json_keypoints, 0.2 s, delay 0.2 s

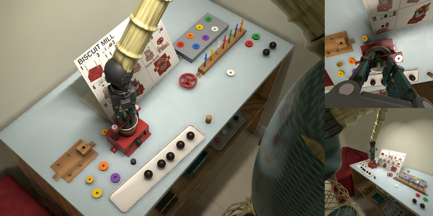R 677 32 957, 0 0 -100, -56 -83 0, 32. Base. Camera 146 552 2062, 33 -46 -83, -81 -58 0
{"arm": {"points": [677.0, 31.9, 1076.6, 691.6, 53.7, 956.7, 662.2, 10.7, 956.6]}, "base": [0.0, 0.0, 0.000]}

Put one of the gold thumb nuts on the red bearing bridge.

{"arm": {"points": [676.6, 53.8, 1130.1, 691.6, 78.6, 1010.2, 661.6, 30.1, 1010.0]}}
